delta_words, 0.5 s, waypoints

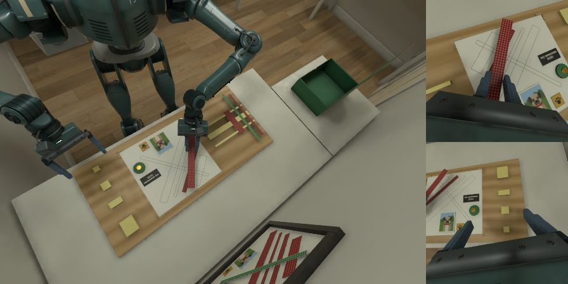R -317 646 153, 42 81 -42, -71 0 -71, 110. L 21 736 247, 1 83 -56, -100 0 -3, 27. Base. Camera 802, 14 93 35, 99 -15 0

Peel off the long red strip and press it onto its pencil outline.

R down 1 L left 64 down 16 near 51 cw 14 close 2 B500500500
